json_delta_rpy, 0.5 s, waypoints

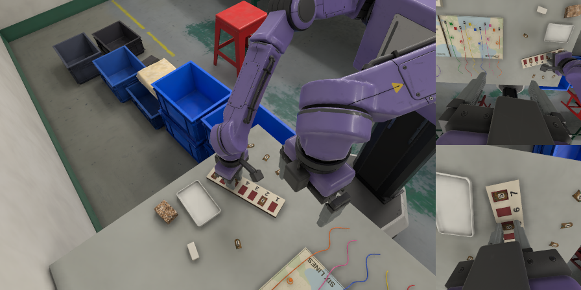R 613 -79 30, 0 0 -100, -90 -44 0, 26. L 585 147 310, 0 0 -100, 0 -100 0, 94. Camera 785 286 770, -21 -55 -81, -87 48 -10

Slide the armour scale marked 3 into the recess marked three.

{"right": {"position": {"x": -8.7, "y": 21.8, "z": 2.2}, "rotation": {"roll": 0.1, "pitch": 0.1, "yaw": 0.0}, "grip": 0.26}, "left": {"position": {"x": 0.0, "y": -0.1, "z": -0.1}}}
